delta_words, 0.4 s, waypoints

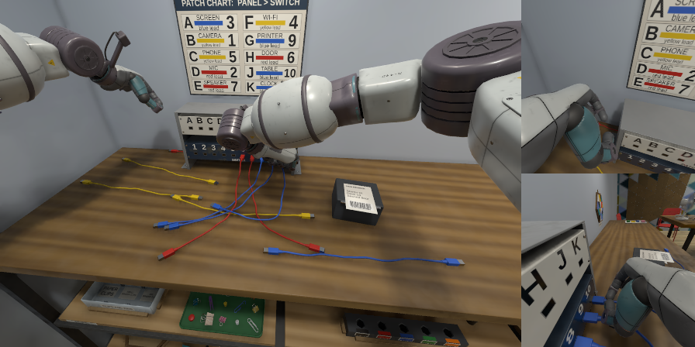R 76 387 627, 12 84 53, 98 0 -22, 0, tips 25 47 133, 28 64 135, 9 54 88. L -324 208 690, 51 83 24, 42 1 -91, 14, tips 24 -34 133, 26 -82 135, 9 -54 93. Base. Head -5 34. Camera 459, 0 56 83, 100 0 0

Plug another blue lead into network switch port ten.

R right 1 down 3 away 11 tipaway 0t503522487i504481487m500500493 L up 1 close 1t500500500i499500499m500500499 B500500500 E500500
